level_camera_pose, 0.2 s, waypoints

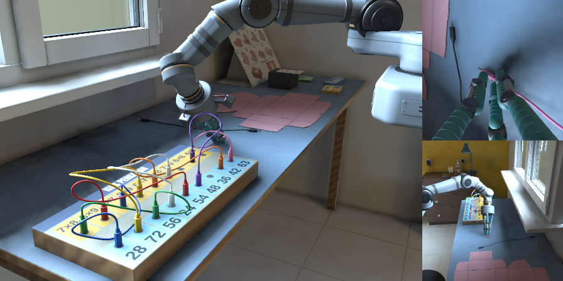R 24 410 1132, 35 78 52, 49 32 -81, 16. Camera 430, 0 35 94, 100 0 0
R506603533535578552549532419016

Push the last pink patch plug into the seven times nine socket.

R506603534535578552549532419000
